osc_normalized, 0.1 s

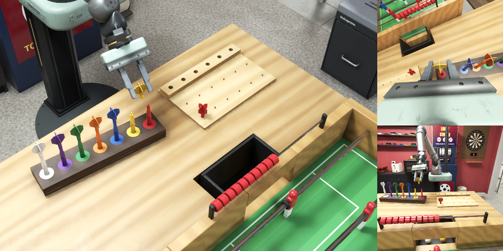R 623 -157 178, 69 -10 -72, -27 -95 -13, 33. Base. Camera 1377 -716 1130, -47 45 -76, 68 73 1

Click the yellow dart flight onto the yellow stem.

[-0.008, -0.053, -0.034, -0.056, 0.005, 0.060, 0.59, 0.000, 0.000, 0.000]
